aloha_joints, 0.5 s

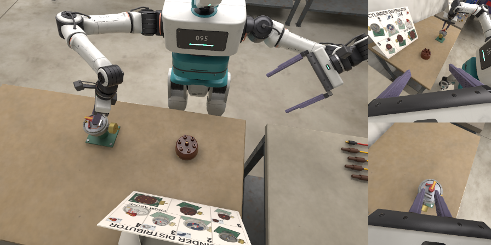R joints 119 53 -112 105 -97 105 121, 467 -392 166, 9 -48 -87, -97 -24 3, 32. L joints 51 73 -8 104 -53 99 -8, 384 284 310, 18 -74 -65, -80 -49 34, 128. Torso joints 380. Camera 883 10 903, -50 -6 -86, -11 99 0
[0.898, 1.270, -0.136, 1.808, -0.920, 1.722, -0.147, 1.00, 2.081, 0.929, -1.947, 1.829, -1.689, 1.840, 2.106, 0.25, 0.380]

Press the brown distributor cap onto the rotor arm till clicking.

[0.902, 1.269, -0.137, 1.807, -0.920, 1.723, -0.146, 1.00, 2.080, 0.795, -1.856, 1.930, -1.623, 1.663, 1.684, 0.81, 0.380]
